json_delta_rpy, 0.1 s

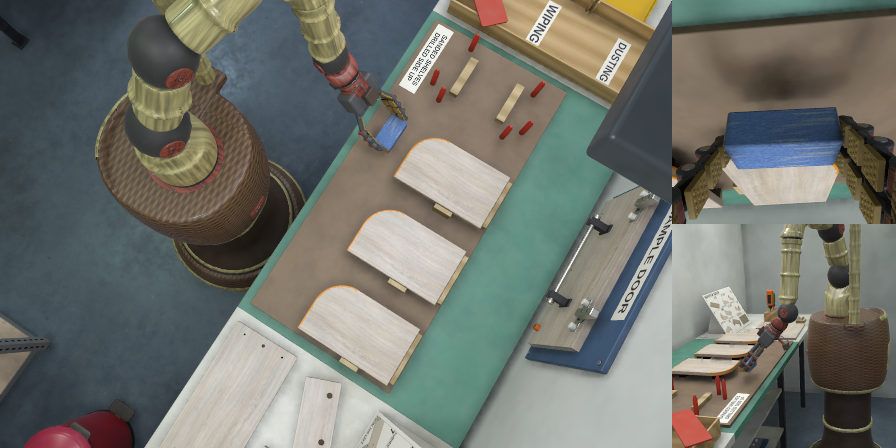R 403 338 83, 64 -5 -77, 9 100 1, 89. Base. Camera 534 -158 1417, -9 16 -98, 87 49 0

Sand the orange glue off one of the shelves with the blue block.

{"arm": {"position": {"x": 6.5, "y": -25.9, "z": 4.1}, "rotation": {"roll": 0.2, "pitch": 0.1, "yaw": -1.8}, "grip": 0.57}}
